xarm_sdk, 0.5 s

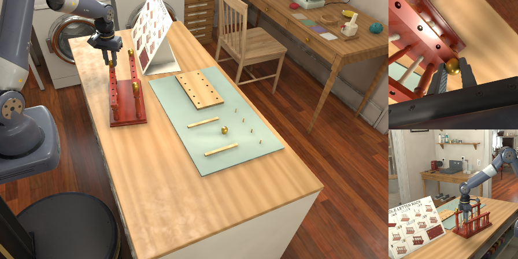R 449 306 135, 0 0 -100, -81 58 0, 25. Base. Camera 288 -871 891, 31 63 -71, 91 -40 4
arm.set_servo_cartesian([448.7, 306.0, 135.2, 179.9, -0.4, -125.7])
arm.set_gripper_position(191)
base.move(0.0, 0.0, 0.0)

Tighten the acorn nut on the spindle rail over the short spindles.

arm.set_servo_cartesian([449.1, 305.9, 135.7, 180.3, 0.0, -126.0])
arm.set_gripper_position(307)
base.move(0.0, 0.1, 0.0)
